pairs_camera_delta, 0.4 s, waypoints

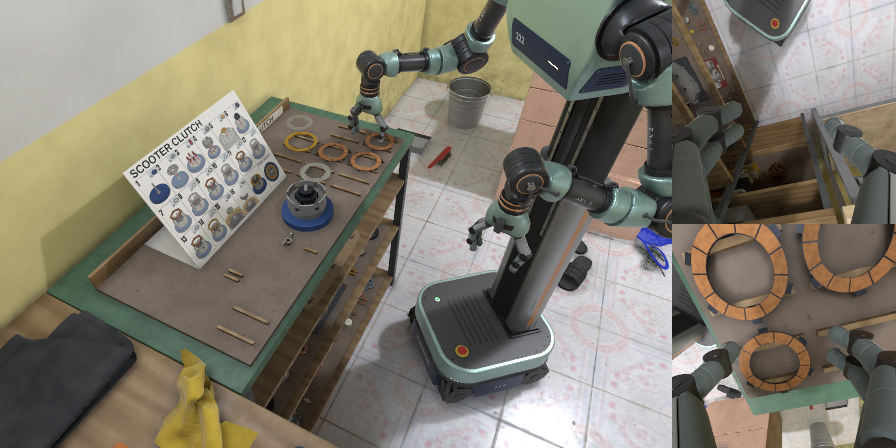R 104 -293 1509, 1 70 71, -78 -44 45, 83, tips 0 -51 145, 12 49 146, -12 49 146. L 353 67 1026, 1 70 71, 70 51 -51, 78, tips 0 48 145, 12 -47 147, -12 -47 147. Base. Camera 940, -1 -70 -71

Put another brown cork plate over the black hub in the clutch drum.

R: position x=-1 y=+0 z=+0 rotation rx=+0.1 ry=-0.2 rz=+0.1 thumb thumb_x=+0 thumb_y=+0 thumb_z=+0 index index_x=+0 index_y=+1 index_z=+0 middle middle_x=+0 middle_y=+1 middle_z=+0 | L: position x=-1 y=-1 z=+0 rotation rx=-0.1 ry=+0.1 rz=-0.1 thumb thumb_x=+0 thumb_y=+0 thumb_z=+0 index index_x=+0 index_y=-1 index_z=+0 middle middle_x=+0 middle_y=-1 middle_z=+0 | base forward=+4 left=-74 turn_left=+11.0
